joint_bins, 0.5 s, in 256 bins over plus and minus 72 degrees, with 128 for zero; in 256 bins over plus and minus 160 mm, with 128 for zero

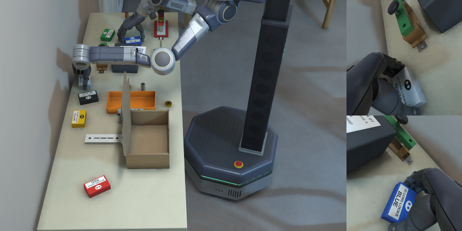R joints -26 31 -7 84 2 -78 2, 516 65 18, 0 0 -100, 86 51 0, 78, tips 15 1 124, 21 92 125, 4 95 125, -12 95 122, -28 98 106. L joints 49 65 -56 41 84 -78 -88, 601 400 17, 14 7 -99, -43 90 0, 81, tips 15 -1 125, 21 -100 126, 4 -95 125, -12 -95 122, -26 -84 111. Torso joints 528. Base. Camera -162 1611 1140, 21 -69 -69, -96 -30 0

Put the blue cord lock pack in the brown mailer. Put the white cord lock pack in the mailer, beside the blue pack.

128 128 128 128 128 128 128 153 128 131 128 128 127 128 127 127 128 128 123 128 129 120 131 128 128 128 128 128 128 128 209 128 126 128 128 130 128 128 130 128 128 131 128 128 125 128 128 128 128 128
